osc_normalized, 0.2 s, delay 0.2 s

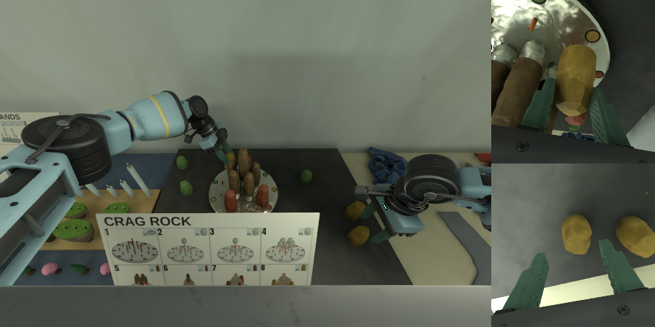R 336 -341 106, 1 0 -100, 100 -3 1, 56. L 599 62 113, -12 -48 -87, 97 -24 -1, 37. Base. Head 0 46. Camera 128 0 567, 70 0 -72, 0 -100 0

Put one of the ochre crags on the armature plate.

[0.000, 0.000, 0.000, 0.000, 0.000, 0.000, -0.02, -0.025, -0.020, -0.010, 0.000, 0.000, 0.000, 0.51, 0.000, 0.000, 0.000, 0.000, 0.000]
